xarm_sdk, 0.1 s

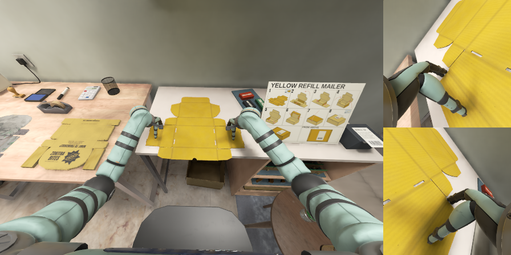R 543 -203 17, -10 -1 -99, 99 6 -10, 81, tips 13 -10 103, 18 89 104, 4 90 105. L 544 199 17, -10 1 -100, -99 8 10, 81, tips 13 10 103, 18 -89 104, 4 -90 105. Base. Head 1 47. Camera 104 2 574, 64 2 -77, 2 -100 0
right.set_servo_cartesian([542.6, -203.5, 16.9, -174.2, 0.3, 93.3])
right.set_gripper_position(850)
right.move_thumb(12.7, -10.5, 103.3)
right.move_index(17.8, 88.9, 104.3)
right.move_middle(3.6, 90.4, 105.4)
left.set_servo_cartesian([544.0, 198.8, 16.7, 174.3, 0.0, -94.7])
left.set_gripper_position(850)
left.move_thumb(12.8, 10.5, 103.3)
left.move_index(18.0, -89.1, 104.2)
left.move_middle(3.6, -89.5, 105.2)
base.move(0.0, 0.0, 0.0)
head.move(1.4, 46.6)

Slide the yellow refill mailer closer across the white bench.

right.set_servo_cartesian([541.8, -203.4, 12.7, -173.2, 0.2, 93.4])
right.move_thumb(12.6, -10.3, 103.3)
right.move_index(17.7, 88.0, 104.9)
right.move_middle(4.4, 84.4, 106.9)
left.set_servo_cartesian([543.2, 199.5, 12.6, 173.2, 0.0, -94.6])
left.move_thumb(12.8, 10.4, 103.3)
left.move_index(17.9, -88.1, 104.9)
left.move_middle(3.5, -83.2, 106.4)
base.move(-0.9, 0.0, 0.0)
